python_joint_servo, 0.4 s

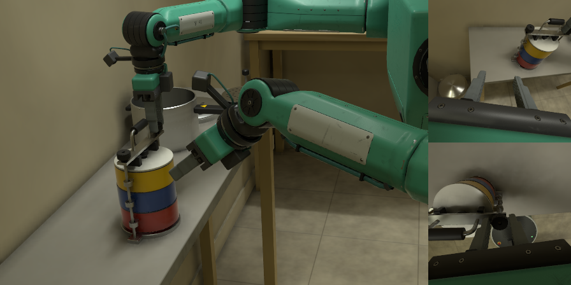R joints 92 9 -85 72 -90 96 67, 656 25 209, 0 -1 -100, -7 -100 1, 33. L joints 79 90 -73 132 -103 46 23, 524 349 262, 69 -34 -64, -43 -90 1, 49. Torso joints 655. Base. Camera 328 1273 704, 15 -91 -39, -99 -13 -7
right.servo_j([1.608, 0.162, -1.480, 1.263, -1.571, 1.681, 1.172])
right.gripper.move(0.033)
left.servo_j([1.376, 1.573, -1.274, 2.305, -1.801, 0.805, 0.401])
left.gripper.move(0.049)
torso.move(0.655)
base.move(0.000, 0.000, 0.000)

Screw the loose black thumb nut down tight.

right.servo_j([1.608, 0.162, -1.480, 1.265, -1.570, 1.682, 1.173])
right.gripper.move(0.000)
